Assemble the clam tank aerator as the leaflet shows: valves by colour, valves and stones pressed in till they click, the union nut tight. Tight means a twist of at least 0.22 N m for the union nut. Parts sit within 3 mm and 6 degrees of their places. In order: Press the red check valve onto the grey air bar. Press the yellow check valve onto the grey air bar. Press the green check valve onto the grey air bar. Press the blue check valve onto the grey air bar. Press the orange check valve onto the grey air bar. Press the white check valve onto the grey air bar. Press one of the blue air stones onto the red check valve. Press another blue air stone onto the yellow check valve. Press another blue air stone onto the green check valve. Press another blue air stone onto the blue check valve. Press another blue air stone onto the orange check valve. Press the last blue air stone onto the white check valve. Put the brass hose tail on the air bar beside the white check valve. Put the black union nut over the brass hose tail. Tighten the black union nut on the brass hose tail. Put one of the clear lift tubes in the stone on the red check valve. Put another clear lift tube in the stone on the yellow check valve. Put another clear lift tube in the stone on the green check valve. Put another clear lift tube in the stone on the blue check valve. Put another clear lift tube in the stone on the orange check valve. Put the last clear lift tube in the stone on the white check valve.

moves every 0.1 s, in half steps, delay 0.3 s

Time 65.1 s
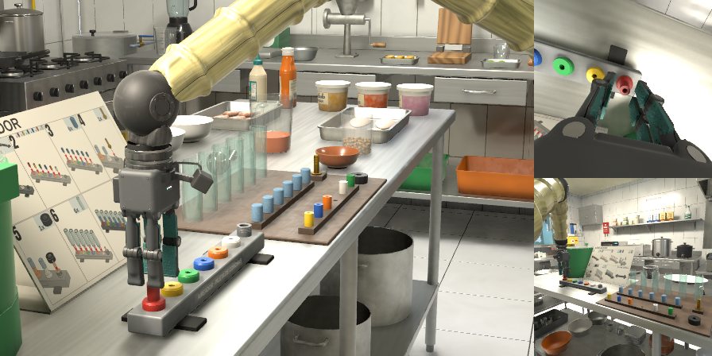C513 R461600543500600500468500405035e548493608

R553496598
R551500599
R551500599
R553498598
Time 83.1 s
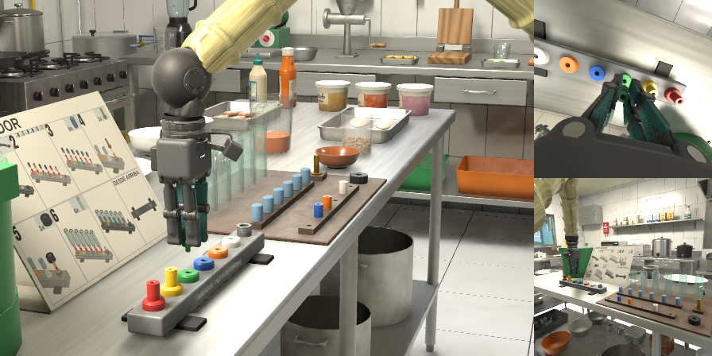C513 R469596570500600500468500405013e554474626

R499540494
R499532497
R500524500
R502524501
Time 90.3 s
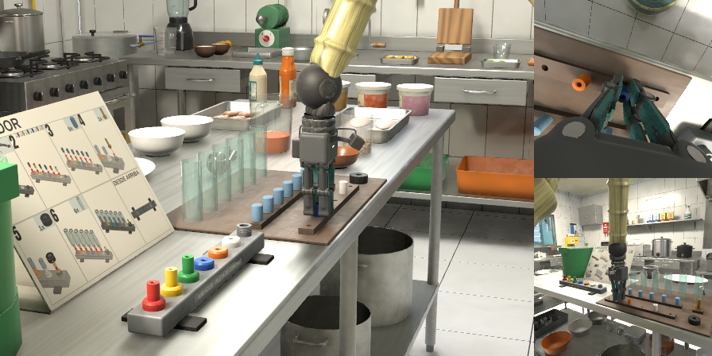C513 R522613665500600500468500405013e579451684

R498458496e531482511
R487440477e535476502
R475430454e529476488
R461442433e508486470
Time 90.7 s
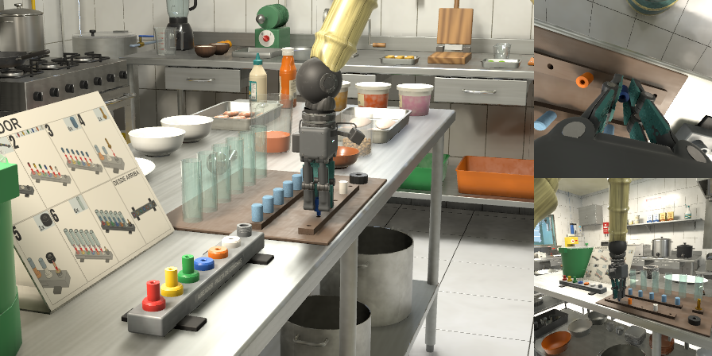C513 R522609665500600500468500405013e582450686

R449462418e484498456
R443482409
R442492406
R444498405
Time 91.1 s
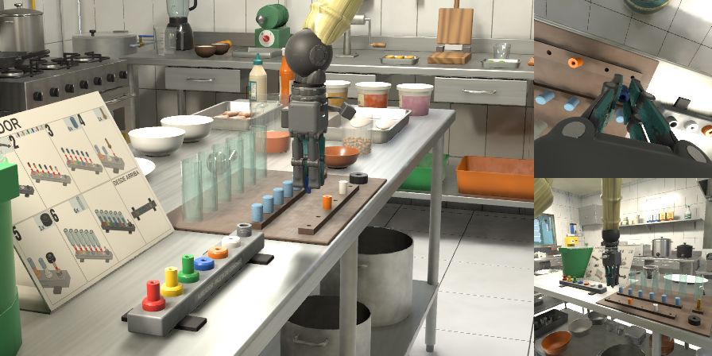C513 R516596653500600501468501405013e587445683

R444500405
R444502405
R444502405e458530448
R444500405
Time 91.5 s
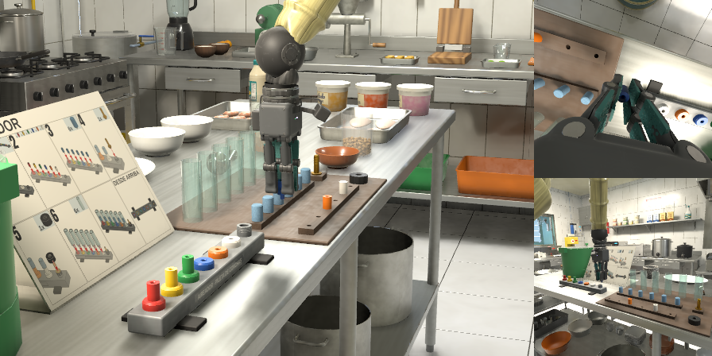C513 R503594633500600501468501405013e579448669

R442500406
R444502407
R445502406
R447504410
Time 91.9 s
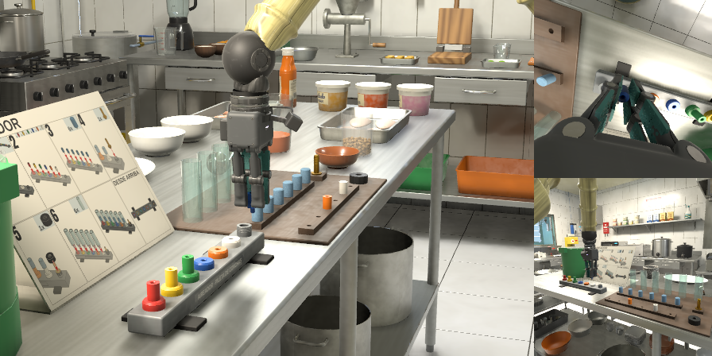C513 R491594612501600501468501405013e569454655

R451506419
R463508439e473534465
R476510460
R489506483
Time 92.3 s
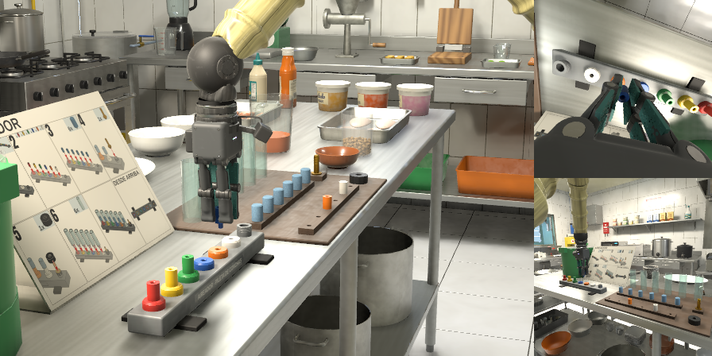C513 R479594591501600501468501405013e561462641

R496500495
hold
hold
hold
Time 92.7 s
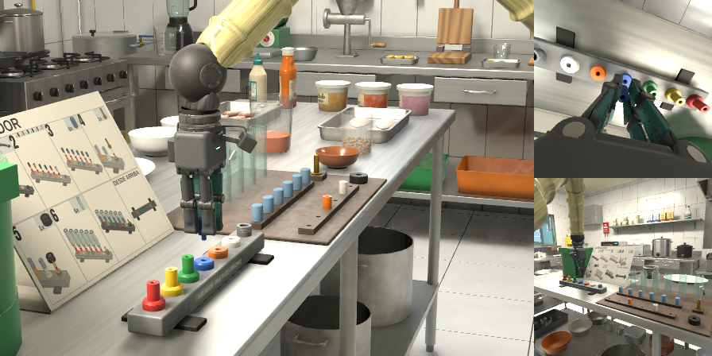C513 R474596584500600500468500405013e557468635

hold
R501518498
R499538494501500503500
R499542494
R499532497
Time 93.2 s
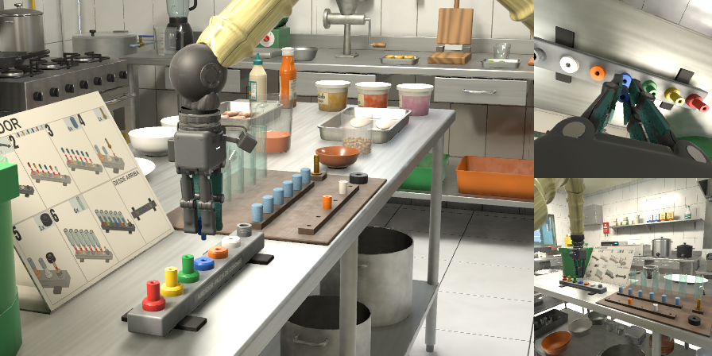C513 R474596584500600500468500405013e557468635

R502526501
R502524501
R500532500
R500538500
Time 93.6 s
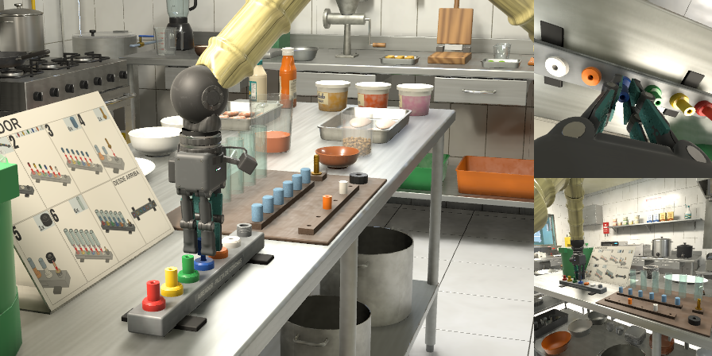C513 R474604583499600500468500405013e555471632

R500534500
R500526500
R500512500
R500500500
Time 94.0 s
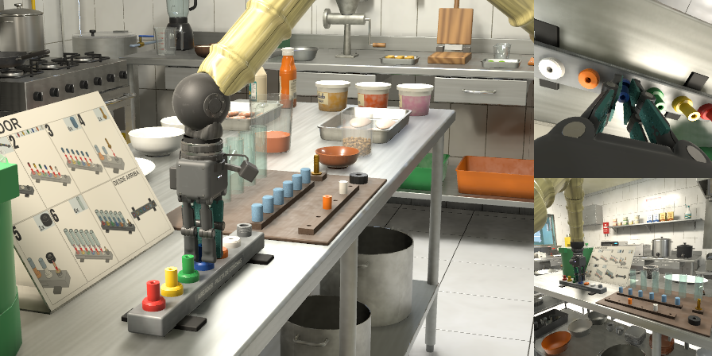C513 R474607583498600500468499405014e553473632

R500496500
hold
hold
R500498500500500500521
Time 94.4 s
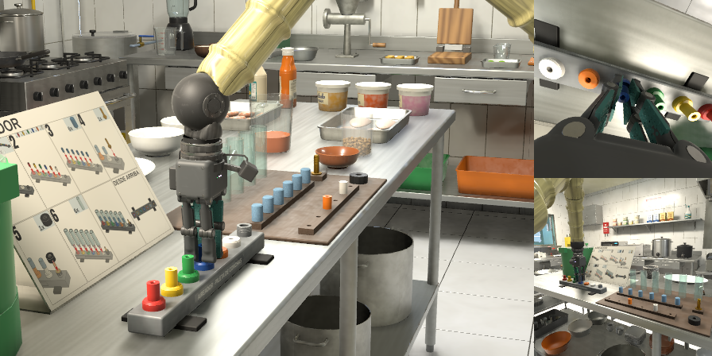C513 R474607583499600500468500405013e554473631

R500500500
R500502500
hold
R500496500
R500486500
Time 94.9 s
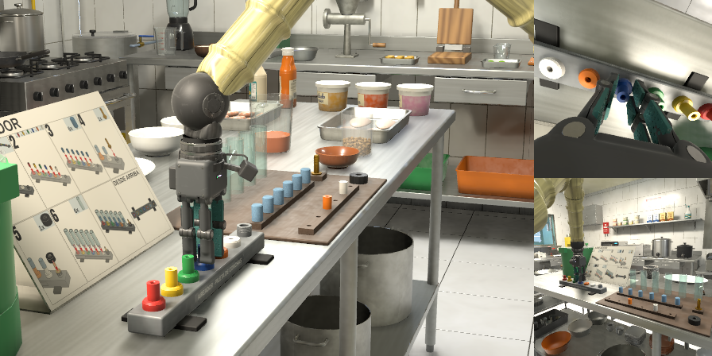C513 R474607583499600500468500405034e554473631

R502468501e510484514
R506456509
R522460539
R540472573
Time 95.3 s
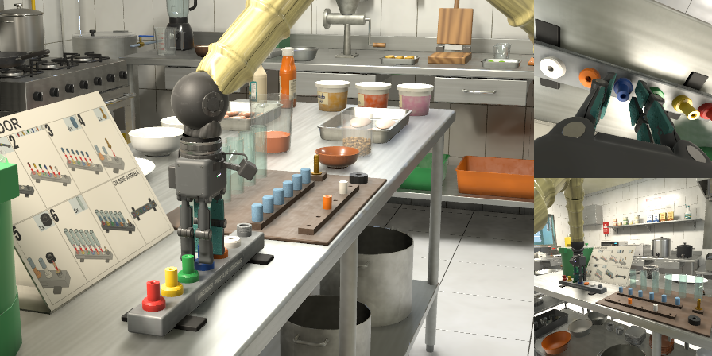C513 R474606583499600500468500405035e554472632

R551484589
R554492596
R552498595e533464570
R552498595
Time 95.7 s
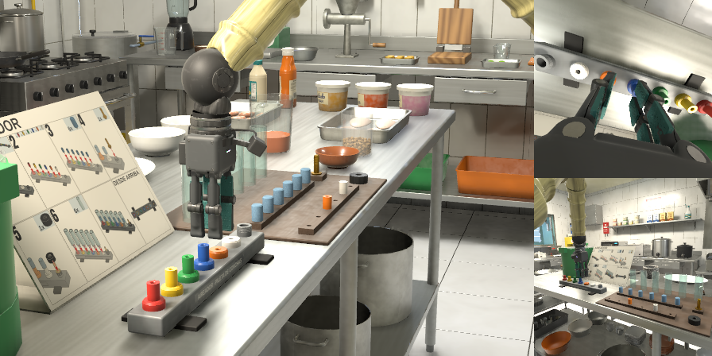C513 R478598591498600500468500405035e560464639

R553498598
R555500597
R555500594
R553500593e537480568
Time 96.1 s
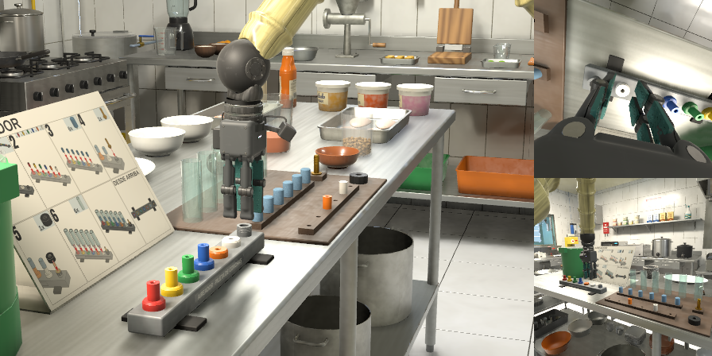C513 R490597613498600500468499405035e567456654

R552500595499500497500e537482570
R553500598e539482564
R552498595e541484561
R553500593e544486561
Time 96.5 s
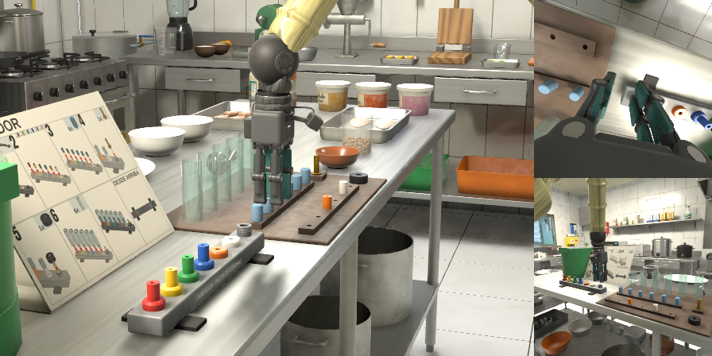C513 R502597634498600500468499405035e576450669

R555502594e545490559
R553504593e543492558
R548510590e536496551
R543518579e527502542
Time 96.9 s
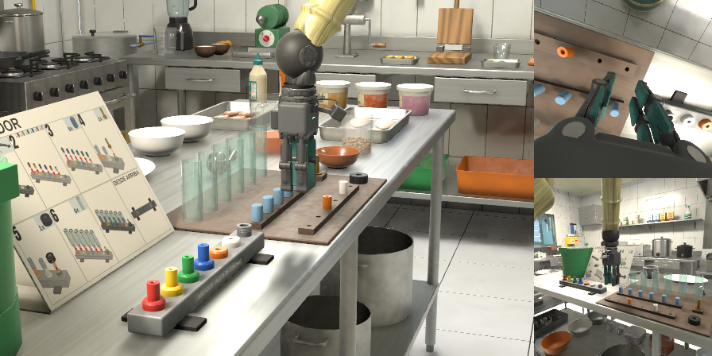C513 R514597656499600499468499405035e586446684

R531524554e509506526
R518526531e493508510
R506516513
hold
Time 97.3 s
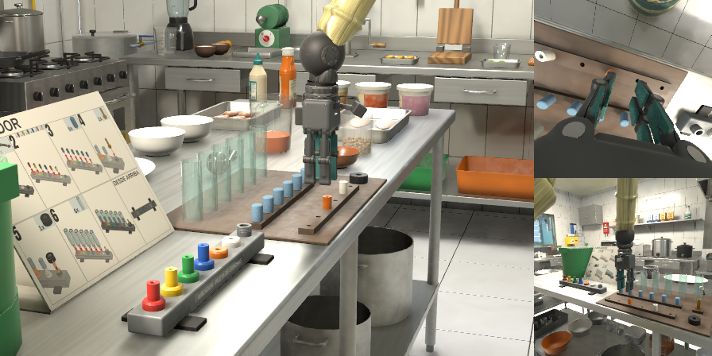C513 R525599676499600499468499405035e595445696

hold
R501498498501500498500
hold
hold
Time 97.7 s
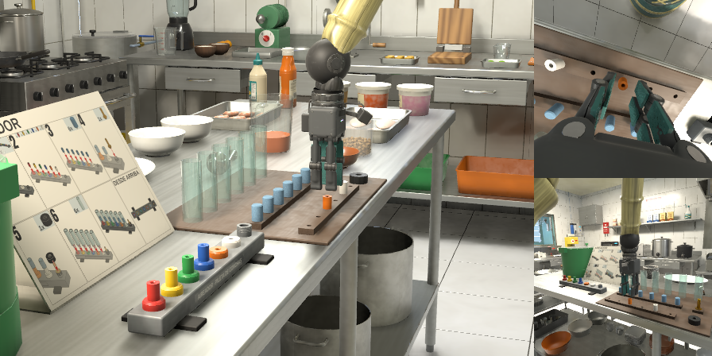C513 R527603680499600499468499405035e594447698

R500516500
R500534500
R498540499
R498536499
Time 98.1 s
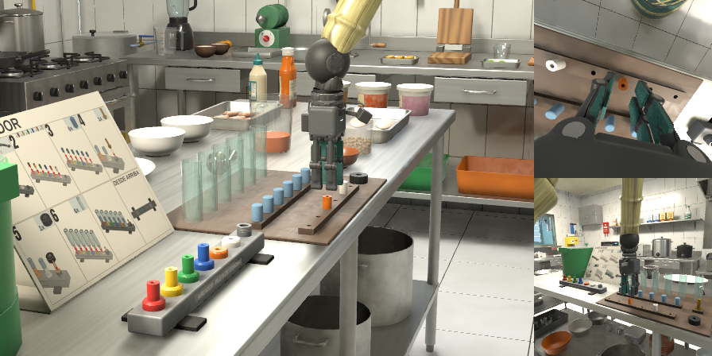C513 R527603680500600500468500405035e594446698

R503526499
R503516499500500500466
hold
hold
